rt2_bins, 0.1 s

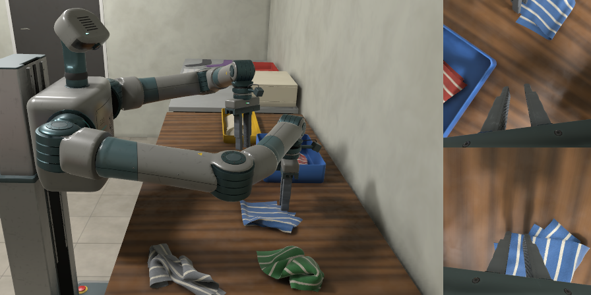R 682 -39 16, 0 -1 -100, -3 -100 1, 24. L 559 161 137, 4 -14 -99, -72 -69 6, 30. Base. Camera 449 -1204 676, 2 93 -37, 100 -2 2

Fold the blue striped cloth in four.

0 128 129 128 128 128 128 207 128 128 128 128 128 128 196 128 128 128
